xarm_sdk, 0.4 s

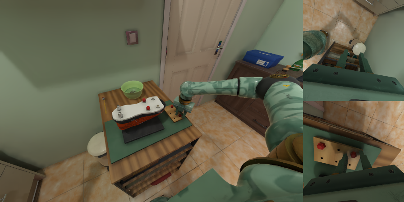R 449 -394 39, 0 0 -100, -87 -50 0, 36. L 475 413 262, 13 5 -99, 97 18 14, 34. Base. Head -26 43. Camera 151 -37 553, 66 -33 -68, -44 -90 0
right.set_servo_cartesian([449.4, -393.5, 38.5, -179.8, 0.0, -60.3])
right.set_gripper_position(277)
left.set_servo_cartesian([475.4, 413.2, 262.0, 172.1, -1.7, 100.7])
left.set_gripper_position(261)
base.move(0.0, 0.0, 0.0)
head.move(-26.3, 42.6)

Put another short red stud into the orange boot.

right.set_servo_cartesian([449.6, -393.6, 38.4, -179.7, -0.1, -60.3])
right.set_gripper_position(0)
left.set_servo_cartesian([475.4, 413.5, 261.9, 172.1, -1.7, 100.7])
